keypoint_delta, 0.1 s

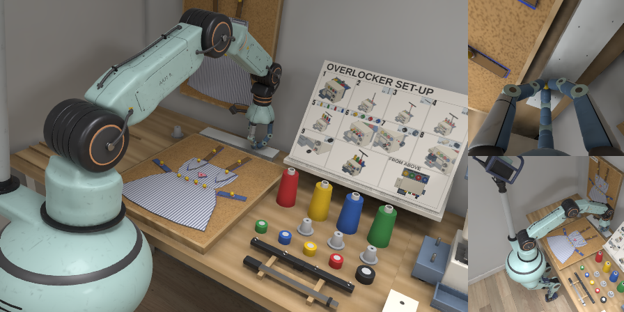R 135 647 1246, -1 100 0, 52 1 85, 7, tips 0 -11 147, 11 6 147, -10 5 147. Base. Camera 668, 5 49 87, 100 -9 0

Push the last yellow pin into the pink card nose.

R500500500504501506496501494t500503498i495497497m505497497 B500500500
